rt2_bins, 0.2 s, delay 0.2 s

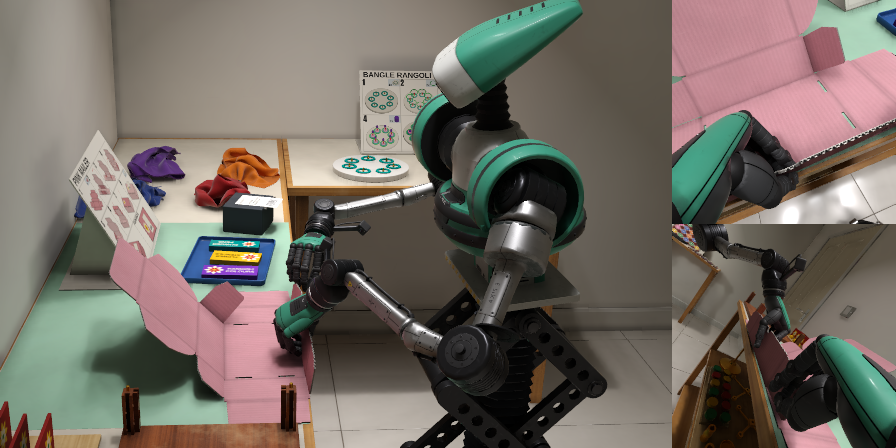R 348 -201 854, 22 56 -80, 28 75 60, 0, tips 12 38 121, 23 49 125, 4 51 126, -13 51 121, -28 53 109. L 399 -13 825, -19 -40 -90, -98 9 16, 0, tips 15 -33 123, 19 -46 124, 4 -49 124, -12 -49 121, -28 -49 109. Base. Camera 627 1631 1688, -17 -92 -35, -99 17 3

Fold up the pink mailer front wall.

0 146 136 130 125 128 140 254 128 126 129 128 129 129 128 128 129 128 128 128 128 128 128 128 128 128 128 128 128 254 128 128 128 128 128 128 128 128 128 128 128 128 128 128 128 128 128 128
